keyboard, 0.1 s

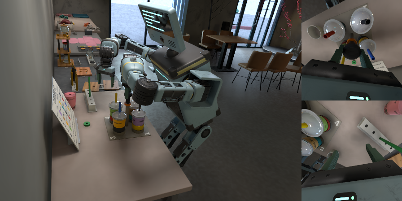R -237 581 1315, -1 100 0, -94 -1 34, 85. L -76 562 1144, 1 100 1, -22 1 -98, 49. Base. Camera 784, 5 46 89, 99 -10 0

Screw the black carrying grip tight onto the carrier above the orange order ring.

L> e2 x10
